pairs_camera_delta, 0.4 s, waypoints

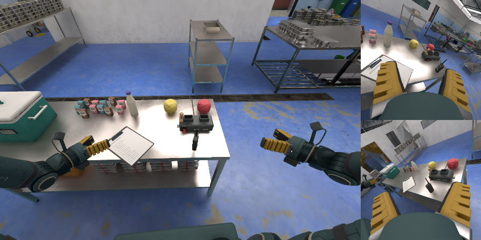R 314 59 530, -66 -37 66, 75 -19 64, 87. L -325 85 593, 48 -42 77, 87 8 -49, 76. Camera 774, 0 -70 -71

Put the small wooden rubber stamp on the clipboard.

R: position x=+0 y=+0 z=+0 | L: position x=+98 y=-47 z=+106 rotation rx=-21.5 ry=-7.0 rz=+2.9 grip=-25
